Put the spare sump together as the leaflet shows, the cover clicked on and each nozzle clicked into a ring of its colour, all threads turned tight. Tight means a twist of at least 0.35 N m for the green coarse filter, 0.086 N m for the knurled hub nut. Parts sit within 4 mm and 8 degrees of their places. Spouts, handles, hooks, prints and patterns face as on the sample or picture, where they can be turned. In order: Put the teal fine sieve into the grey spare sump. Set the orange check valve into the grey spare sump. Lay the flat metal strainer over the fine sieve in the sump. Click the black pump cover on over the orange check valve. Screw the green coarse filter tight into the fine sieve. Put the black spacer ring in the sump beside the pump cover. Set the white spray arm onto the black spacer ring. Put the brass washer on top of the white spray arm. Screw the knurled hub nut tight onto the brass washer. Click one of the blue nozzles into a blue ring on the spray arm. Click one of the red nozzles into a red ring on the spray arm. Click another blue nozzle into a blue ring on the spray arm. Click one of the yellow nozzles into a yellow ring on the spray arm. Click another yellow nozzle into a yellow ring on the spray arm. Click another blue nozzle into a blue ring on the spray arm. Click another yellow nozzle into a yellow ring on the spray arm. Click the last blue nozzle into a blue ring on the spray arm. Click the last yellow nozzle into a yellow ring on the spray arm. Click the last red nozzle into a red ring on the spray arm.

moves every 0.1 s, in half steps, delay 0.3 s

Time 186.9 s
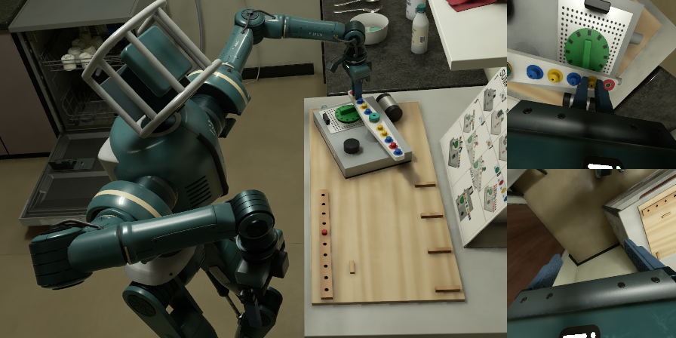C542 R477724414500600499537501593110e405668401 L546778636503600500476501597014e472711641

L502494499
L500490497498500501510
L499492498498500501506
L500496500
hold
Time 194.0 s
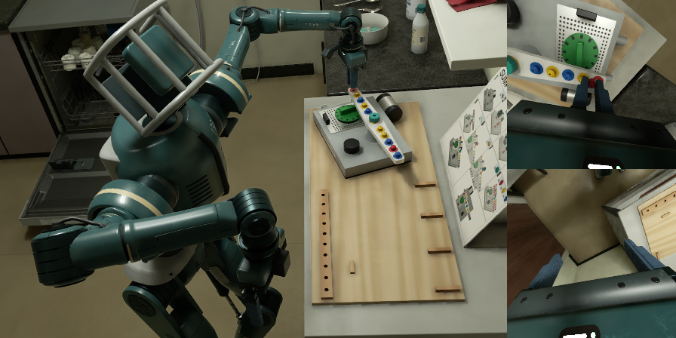C542 R478724414500600499537501593110e405668401 L544770642501600499477501597013e469709641

hold
L500500500
hold
L500502500
L500506500
L502510499
L502512499
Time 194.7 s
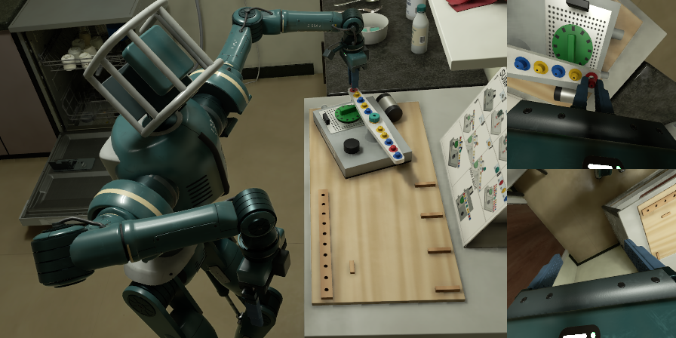C542 R478724414500600499537501593110e405667401 L545772644501600500477500597013e470709641

L500514500
L500516500
L500518500
L500522500
L500526500
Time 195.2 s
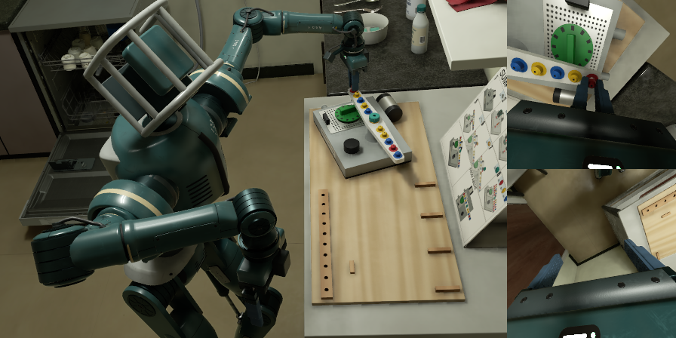C542 R478724414500600499537501593110e405667401 L545775644501600500477501597013e470710641

L500532500501500502500
L500538500
L500542500
L500544500
hold
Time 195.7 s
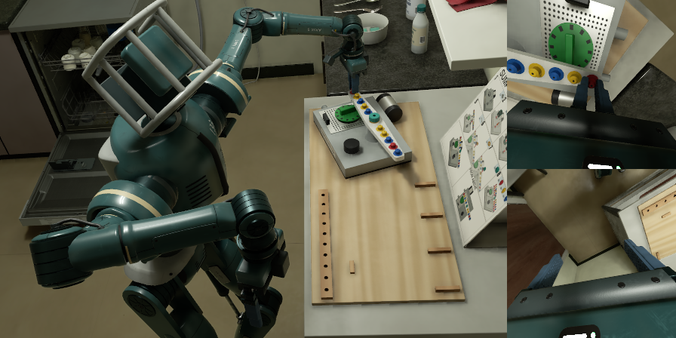C542 R478724414500600499537501593110e405667401 L545777644502600500476500597013e471710641

hold
hold
L497516500
L497498500
L500490500
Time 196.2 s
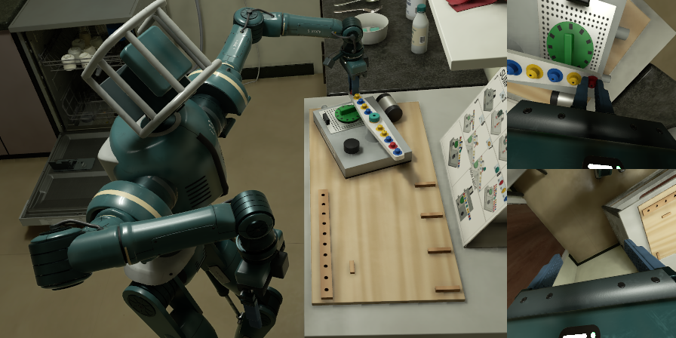C542 R477724414500600499537500593110e405668401 L545779644503600500476500597013e471710641

L500488500498500501510
L500490500500500500506
hold
hold
hold
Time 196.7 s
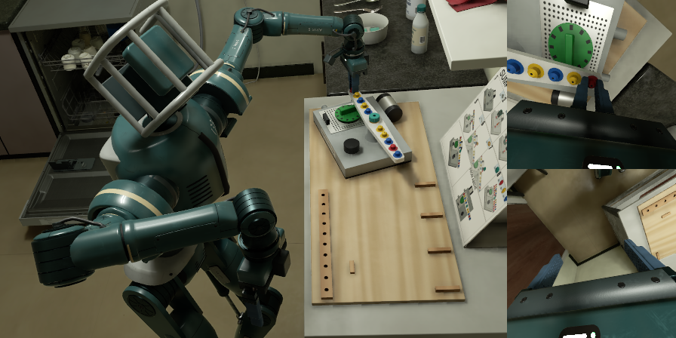C542 R478724414500600499537501593110e405668401 L545776644501600500476500597013e470710641

hold
L500496500
L500476500
L499452498e491502502
L493432492e487502503
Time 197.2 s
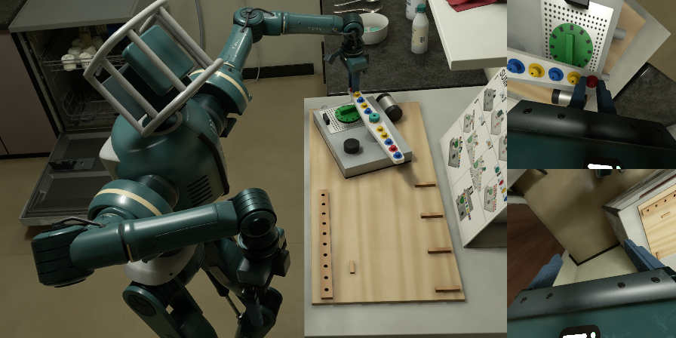C542 R478724414500600499537501593110e405667401 L545775644501600500477500597019e470709641

L488420486500500500540
L475422477
L462432462
L450444451
L445454445
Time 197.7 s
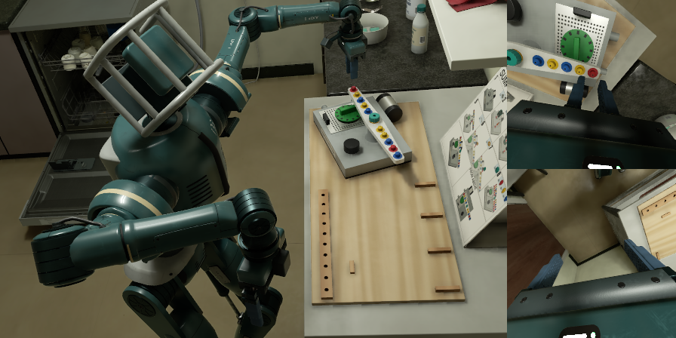C542 R478724414500600499537501593110e405668401 L542758641501600501477500597033e466708642

L452468454
L467480468
L483490483
hold
hold
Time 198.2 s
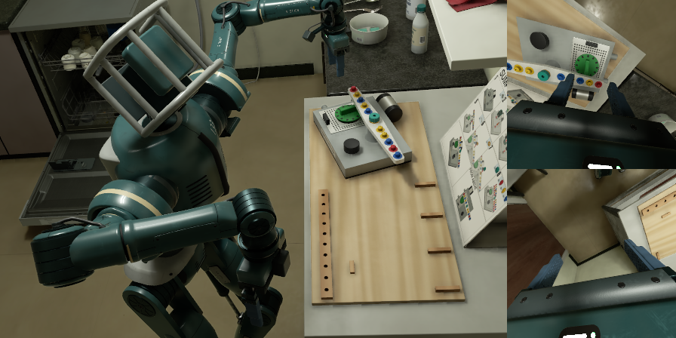C542 R478724414500600499537501593110e405668401 L529746629501600501477499597059e456704643

hold
hold
hold
hold
hold
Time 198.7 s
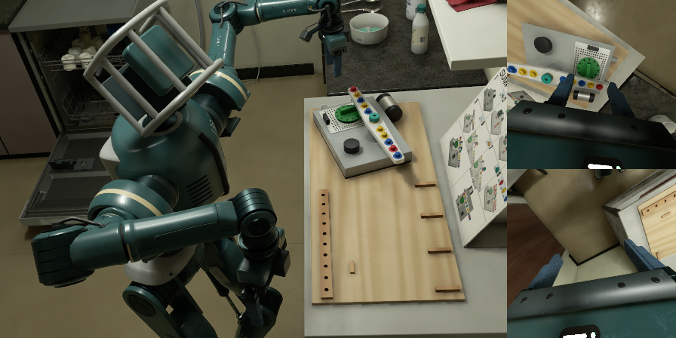C542 R478724414500600499537501593110e405668401 L529746628501600500477500597059e456704643

hold
hold
hold
hold
hold
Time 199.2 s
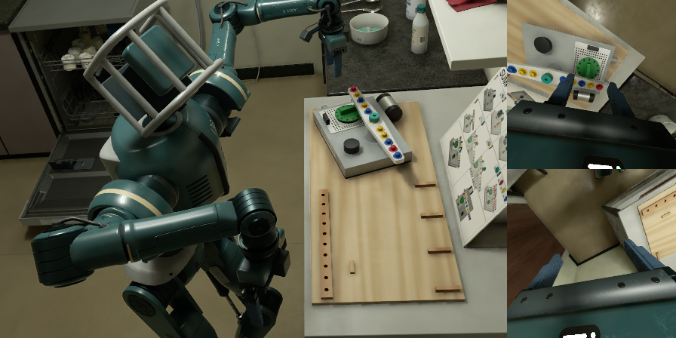C542 R478724414500600499537501593110e405668401 L529746628501600500477500597059e456704643

done
